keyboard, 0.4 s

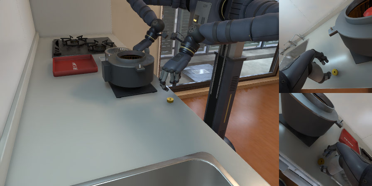R 15 414 1117, 0 100 0, -89 0 -45, 31, tips 14 24 124, 24 69 125, 7 71 126, -10 42 57, -22 41 52. L 127 375 771, 0 100 0, 80 0 60, 31, tips 14 -23 124, 24 -70 125, 6 -70 125, -10 -43 58, -22 -42 53. Base. Camera 454, 1 47 88, 100 -2 0

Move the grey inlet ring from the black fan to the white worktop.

R> a1 r45 w1 thumb 1 0 0 index 0 1 0 ring 0 -2 4 little 1 -1 5 L> a14 r87 w6 e1 ring 0 2 5 little 0 1 3
